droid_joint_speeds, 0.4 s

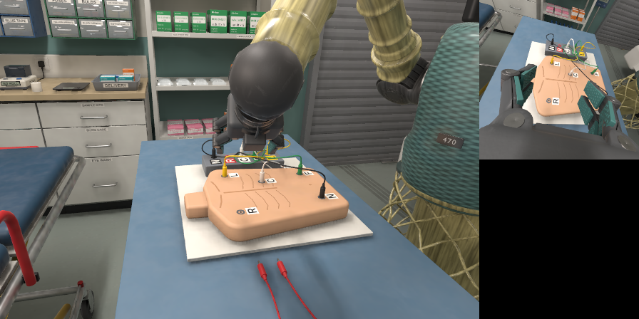R joints 132 -3 22 79 138 103 155, 756 -152 235, -42 -67 -61, -85 53 0, 85. Torso joints 565. Base. Camera 1096 281 435, -55 -73 -40, -81 59 3

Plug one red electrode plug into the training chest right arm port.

[0.00, 0.01, 0.00, 0.01, 0.00, -0.01, 0.00, 0.24, 0.000, 0.046, 0.003, 0.343]
